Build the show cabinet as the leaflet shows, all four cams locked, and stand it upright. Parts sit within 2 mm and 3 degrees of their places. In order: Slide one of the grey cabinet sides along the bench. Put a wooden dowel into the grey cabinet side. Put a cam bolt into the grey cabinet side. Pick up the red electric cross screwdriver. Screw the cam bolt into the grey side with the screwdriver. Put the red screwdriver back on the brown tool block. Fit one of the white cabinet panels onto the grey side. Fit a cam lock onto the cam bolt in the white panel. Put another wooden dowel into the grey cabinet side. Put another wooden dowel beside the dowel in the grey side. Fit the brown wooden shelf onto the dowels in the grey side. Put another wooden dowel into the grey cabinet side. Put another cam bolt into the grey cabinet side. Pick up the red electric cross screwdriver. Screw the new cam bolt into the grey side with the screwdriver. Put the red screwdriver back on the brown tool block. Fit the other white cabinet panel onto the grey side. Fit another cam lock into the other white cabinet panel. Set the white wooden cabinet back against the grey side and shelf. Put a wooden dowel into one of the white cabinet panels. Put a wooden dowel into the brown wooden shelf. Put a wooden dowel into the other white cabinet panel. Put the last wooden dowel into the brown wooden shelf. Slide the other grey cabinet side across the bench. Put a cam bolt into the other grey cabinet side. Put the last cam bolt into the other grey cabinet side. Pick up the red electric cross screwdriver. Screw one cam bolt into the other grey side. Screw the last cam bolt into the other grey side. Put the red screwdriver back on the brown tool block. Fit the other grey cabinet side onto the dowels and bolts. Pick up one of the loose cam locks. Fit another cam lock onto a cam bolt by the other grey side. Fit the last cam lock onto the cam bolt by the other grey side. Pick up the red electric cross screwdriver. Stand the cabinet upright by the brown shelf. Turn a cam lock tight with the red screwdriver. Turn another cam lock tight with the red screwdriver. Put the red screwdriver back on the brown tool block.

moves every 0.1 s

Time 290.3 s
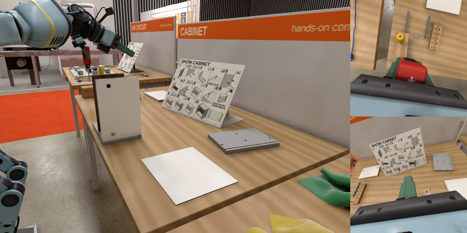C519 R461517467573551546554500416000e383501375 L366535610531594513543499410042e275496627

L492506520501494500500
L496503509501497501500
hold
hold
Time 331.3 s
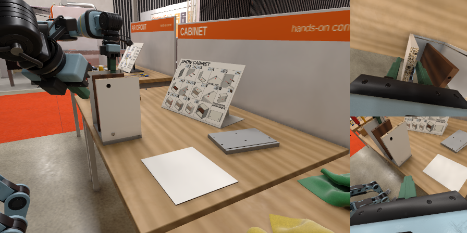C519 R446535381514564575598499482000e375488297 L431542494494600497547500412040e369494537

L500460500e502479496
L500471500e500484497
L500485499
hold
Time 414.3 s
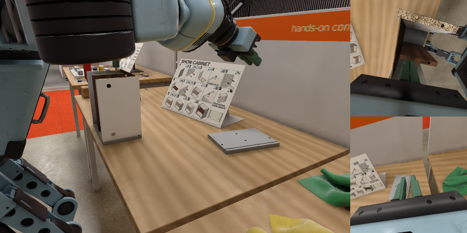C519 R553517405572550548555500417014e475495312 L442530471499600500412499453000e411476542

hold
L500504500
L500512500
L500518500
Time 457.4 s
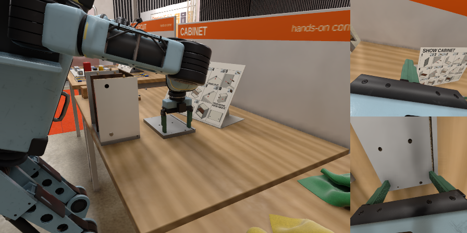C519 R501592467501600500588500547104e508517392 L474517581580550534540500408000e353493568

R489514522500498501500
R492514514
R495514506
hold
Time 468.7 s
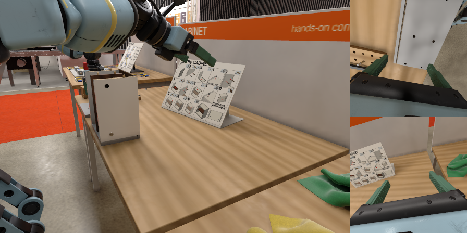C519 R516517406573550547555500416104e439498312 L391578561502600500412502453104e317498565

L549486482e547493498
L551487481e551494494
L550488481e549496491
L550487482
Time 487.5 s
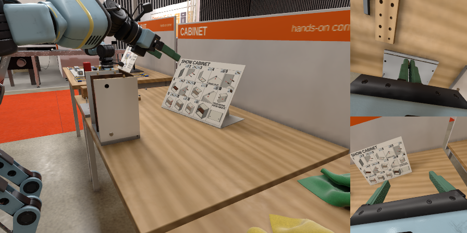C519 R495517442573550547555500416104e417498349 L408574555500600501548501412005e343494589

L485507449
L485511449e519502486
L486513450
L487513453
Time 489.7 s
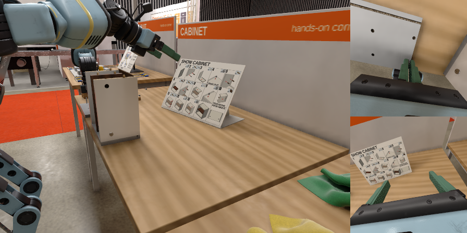C519 R495517442573550547555500416104e417498349 L398587518500600501548501412005e358503577

L500506500499514500500e501498499
L500503499499526500500
L500504499500534500500
L500503499500538500500
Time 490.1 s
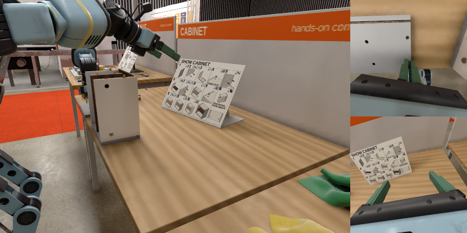C519 R494517442573550547555500416104e417498349 L398589517500600499517499401005e358501576

L500503499500540500500
L499503499500541500500e504495496
L499503499500541501500
L499503499500538501500
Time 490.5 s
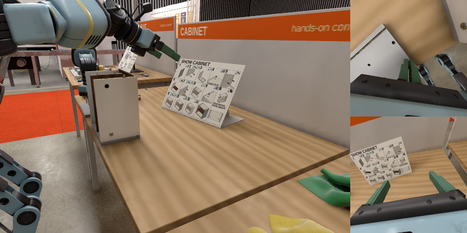C519 R494517442573550547555500416104e417498349 L398589517500600499465499406005e359499575

L499503500500524500500
hold
hold
hold
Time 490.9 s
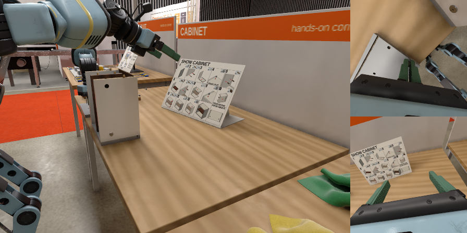C519 R494517442573550547555500416104e417498349 L398589517500600499441499420005e359499575

L500501500
L500500500
hold
hold
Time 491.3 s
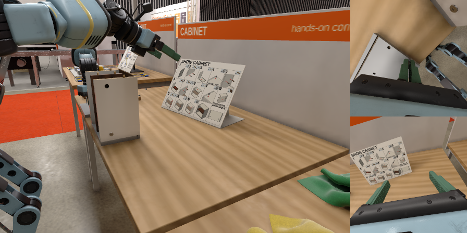C519 R495517442573550547555500416104e417498349 L398589517500600499441499420005e359499575

L500500500500500500517
hold
hold
hold
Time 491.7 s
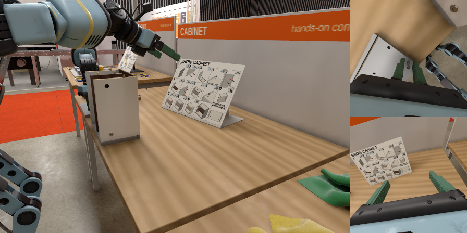C519 R495517442573550547555500416104e417498349 L398589517500600499441499420022e359499575

L500499500
L500491500
L500482500
L500477500e498484502
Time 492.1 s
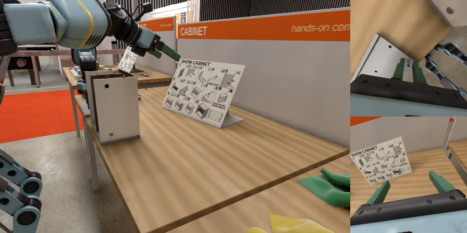C519 R495517442573550547555500416104e417498349 L398585517500600499441499420022e359497576

L500478501e498484502
L500486501
hold
L500499500
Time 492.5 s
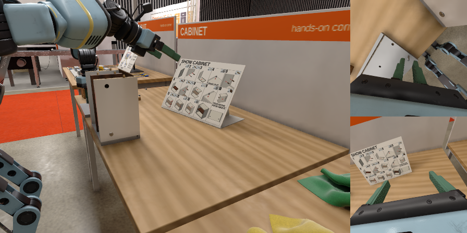C519 R495517442573550547555500416104e417498349 L398579517500600499441499420022e358493577

hold
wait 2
B500502500
B499505500
B498509500
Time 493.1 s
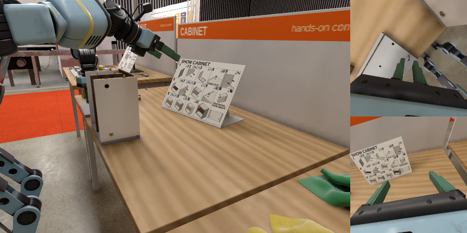C519 R494517442573550547555500416104e417498349 L397579518499600499441499420022e358493577

B498512500
B498515500
B497517500
B497520500
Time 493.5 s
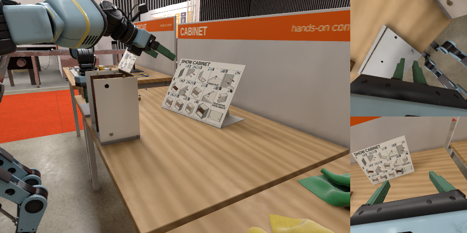C519 R490517448573550547555500416104e413498354 L393579523499600499441499420022e354493582

B497523500
B496525500
B495527500
B495530500
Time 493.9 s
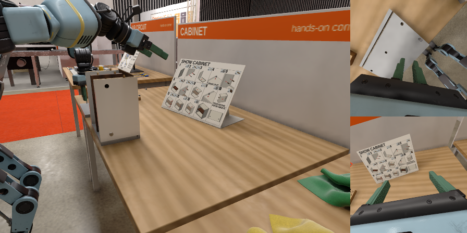C519 R485517455573550547555500416104e407498363 L388579530500600499441499420022e347493591

B495532501
B495533501
B494535500
B494536500
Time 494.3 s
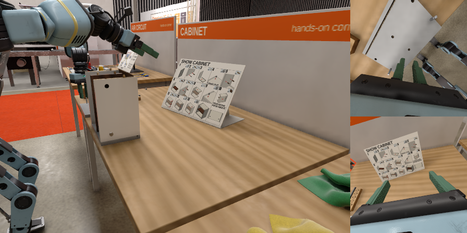C519 R476517467573550548555500416104e398498375 L379579541500600499441499419022e338493603

B494538500
L500500500 B494539500
B494539500
B494539500
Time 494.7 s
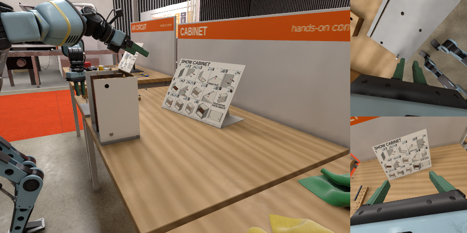C519 R465517482573550548555500416104e388498388 L368579556500600499441499419022e328493616

B494540500
B493540500
B493540501
B494539501
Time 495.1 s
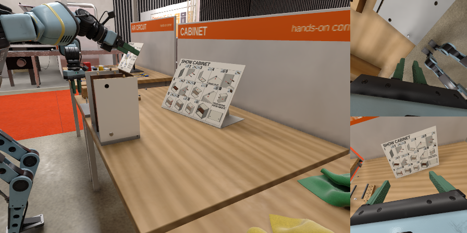C519 R454517496573550548555500416104e377498402 L357579570500600499441499419022e318493630

B494539500
B494538500
B494536500
B494535500
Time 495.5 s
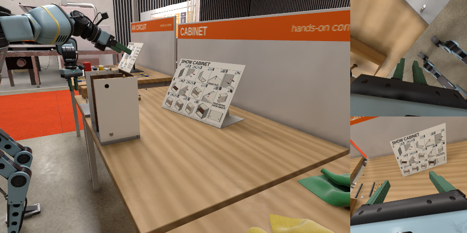C519 R444517509572550548555500416104e368498415 L347579584500600499441499419022e308493643

B495534500
B495532500
B495530500
B495527500
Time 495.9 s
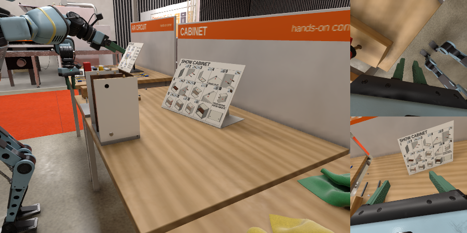C519 R436517520572550548555500416104e359498426 L339579595500600499441499419022e299493654

B496525500
B497523500
B497521500
B497518501
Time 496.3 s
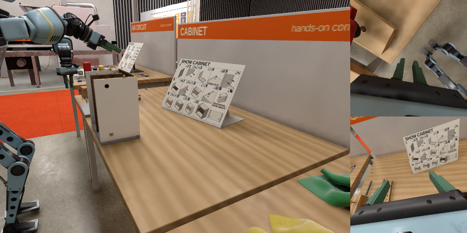C519 R430517528572550548555500416104e353498435 L333579603500600499441499419022e293493662

B497514501
B498511500
B499509499
B499506500
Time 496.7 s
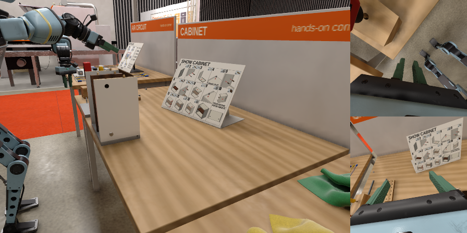C519 R426517532572550548555500416104e350498439 L329579607500600499441499419022e289493667

hold
hold
hold
hold
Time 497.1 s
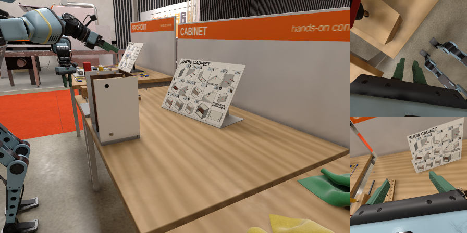C519 R426517533572550548555500417104e349498439 L329579608500600499441499419022e289493667

hold
hold
hold
R496496504499500501462 L501496506500498498500
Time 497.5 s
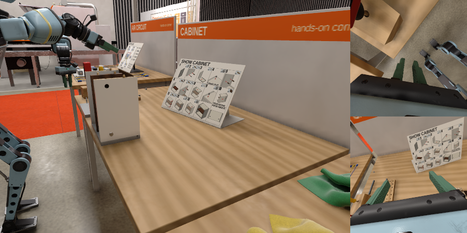C519 R426517533572550548555500417104e349498439 L329579608500600499441499419022e289493667

R491491511499500502500 L501491514499496495500
R482485522497500504500 L502484526499493491500
R475483530496501507500 L502478536499490488500
R469487537495501508500 L503473542498488486500
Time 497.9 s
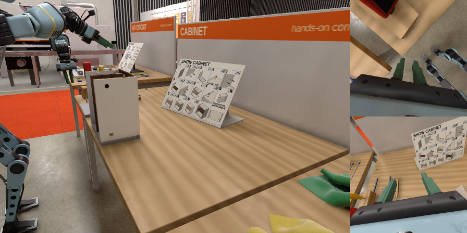C519 R419512541569556545555500416066e354497445 L329572618512599499450505414022e279489676

R466494540495501508500 L504471545498487485500e452487529
R465502542494501509500e526492541 L504471546498486485500e450489525
R465506542494501509500e524491545 L503470546498486485500e449494522
R465508542495501509500e522493548 L504469547498487485500e448497517
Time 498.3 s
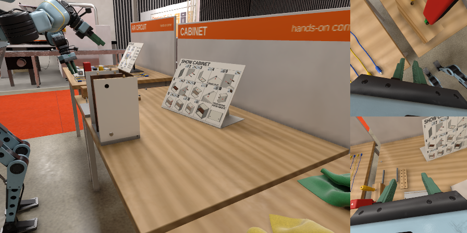C519 R406511556563566540554500416066e365494463 L331561635531595500467511406022e257485687

R464512542494501510500e519496550 L503471547498487485500e451500515
R465511542494501509500e516494553 L503470547499487484500e452501510
R464511543495501509500e512494556 L503470547499486484500
R464510543495501509500 L503469547498486485500
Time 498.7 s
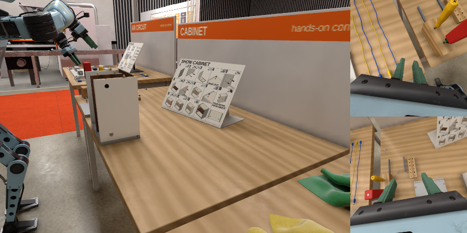C519 R388516577553578532552500415066e372492485 L332547658554584508492514401022e236485691

R464510542494501509500 L503469547498487485500
R464512541494501509500 L503469548498487485500
R465514541495501509500e496498555 L502469548498486484500
R466518540496500509500 L502468548499486484500
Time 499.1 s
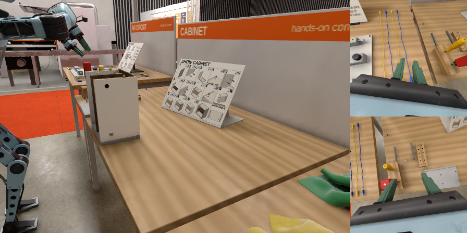C519 R372521595542587524550500414066e372491510 L333533679569570518515510402022e221488691

R468522537496500509500 L502469548499487485500
R472528533496501508500 L502470546498488485500
R476532529496501506500 L501473542498488486500
R482526521498500504500 L500479531499491490500
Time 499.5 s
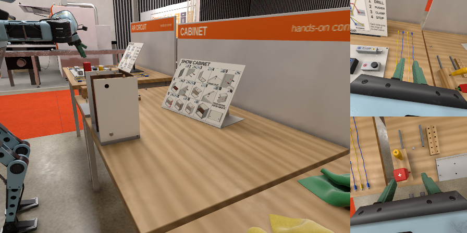C519 R359533609532593518549499413066e367496528 L333520698578555530535502406022e213490690

R489516513499500503500 L500487519500494494500
R495507505 L500494508500497497500
L500498503
R500500500
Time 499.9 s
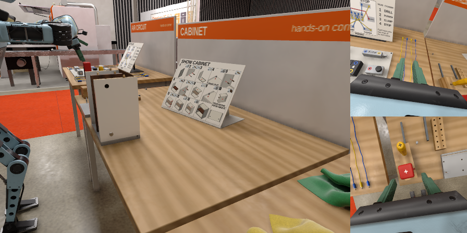C519 R356537612530594517549500413066e365498532 L333517704579550534540500408022e212490690

hold
hold
R502506502
R503513504501499499500
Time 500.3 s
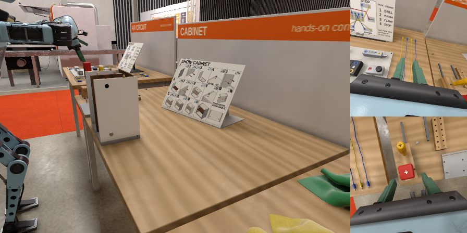C519 R357539613530594517549500413066e365499532 L333517704579550534540500408022e212490690

R506522506502499499500e500509499
R509529507e500511498
R511534507
R511534507
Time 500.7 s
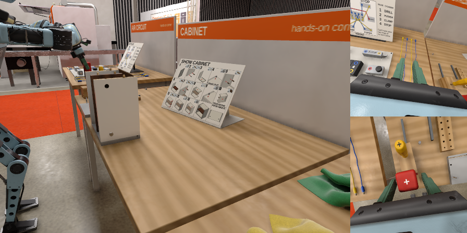C519 R361552616531593518550501413066e365504531 L333517704579550534540500408022e212490690

R509529506
R506521505
R503511502
hold
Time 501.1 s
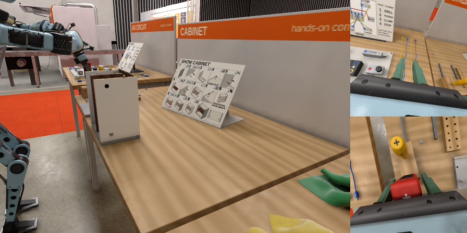C519 R363559617531593519550501414066e364509532 L333517704579550534540500408022e212490690

hold
hold
R500500500500500500460
R500500500500500500460
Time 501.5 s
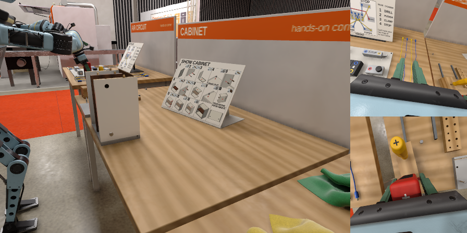C519 R363559617531593519550501414056e364509532 L333517704579550534540500408022e212490690

R500500500500500500460
R500500500500500500460
R500500500500500500490
R500500500500500500490
R500500500500500500490
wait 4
R500494500
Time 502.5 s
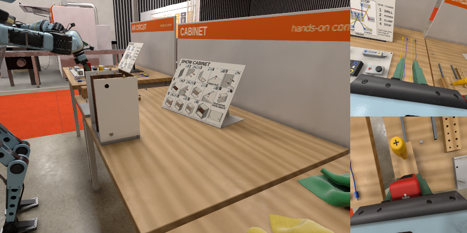C519 R363559617531593519550501414042e364509532 L333517704579550534540500408022e212490690

R500486500
R500472500
R499462499
R499458499e502476501
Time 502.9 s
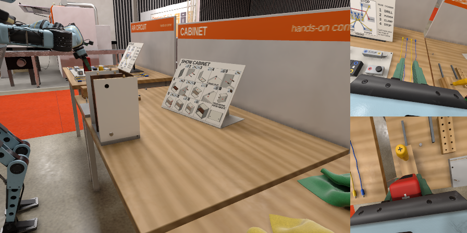C519 R363549617531593519550501414042e365504532 L333517704579550534540500408022e212490690

R499460499e501476502
R499469500e500482502
R499481500
R500491500
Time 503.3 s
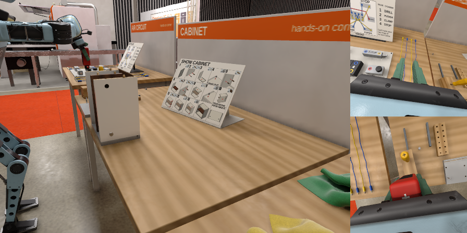C519 R363536617531593519550501414042e365497533 L333517704579550534540500408022e212490690

hold
hold
hold
B500498500
B500494500
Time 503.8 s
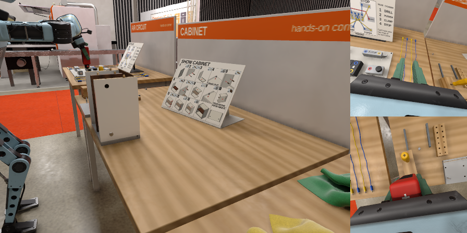C519 R363535617531593519550501414042e365497533 L333517704579550534540500408022e212490690

B500490500
L501499498 B500486500
B500483500
B501479500
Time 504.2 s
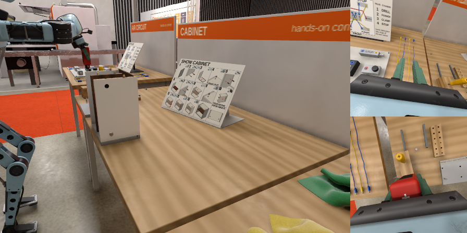C519 R365535612531593519550501413042e367497528 L336517699579550534540500408022e215490685

B501476500
B500473499
B500470499
B500468500
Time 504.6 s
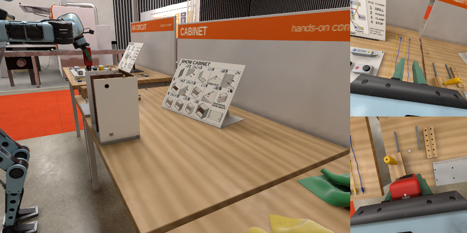C519 R370535603531593518550501413042e373497518 L341517690579550534540500408022e221490675

B501466500
B501464500
B501462499
B500461499
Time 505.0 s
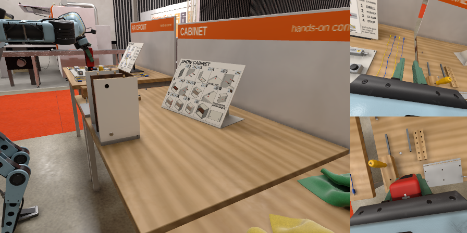C519 R379535588531593518550501413042e381497504 L350517675579550534540500408022e229490662

B500461500
B501462500
B501462500
B500463499
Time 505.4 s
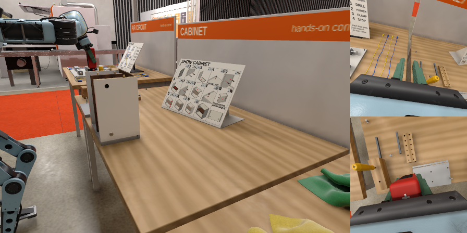C519 R387535574531593519550501413042e389497489 L358517660579550534540500408022e237490647

B500464499
B501465500
B501467500
B500470500
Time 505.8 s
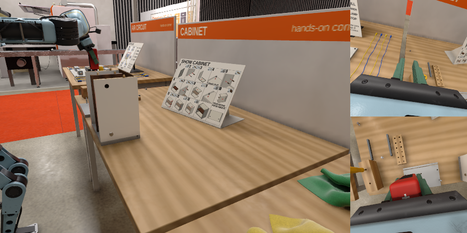C519 R394535560531593519550501413042e396497476 L365517647579550534540500408022e244490634

B500473499
B500476500
B501479500
B501482500
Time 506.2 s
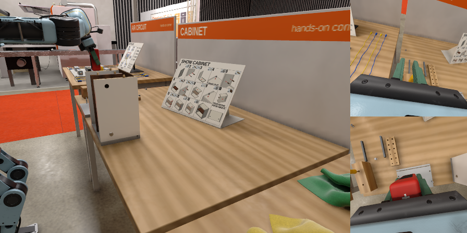C519 R399535551531593519550501413042e401497467 L371517637579550534539500408022e250490624

B500486500
B500490500
B500494500
hold
